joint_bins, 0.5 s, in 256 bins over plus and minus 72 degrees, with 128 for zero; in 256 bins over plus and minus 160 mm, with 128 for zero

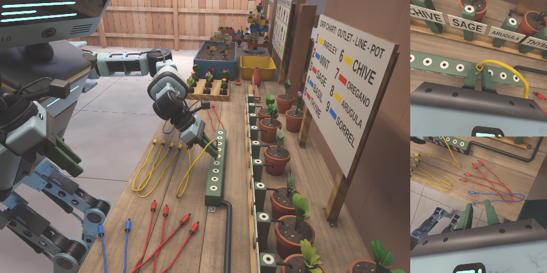R joints 126 84 -57 128 108 -92 14, 403 -344 1066, 38 25 -89, 55 -83 1, 27. L joints 126 12 -100 89 50 -74 86, 646 -2 894, 69 -1 -73, -1 -100 0, 13. Torso joints 341. Base. Camera 691 -724 1370, -9 86 -50, 99 11 2

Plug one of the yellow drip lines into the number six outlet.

128 128 128 128 128 128 128 63 124 128 125 129 119 130 133 0 128 128 128 128
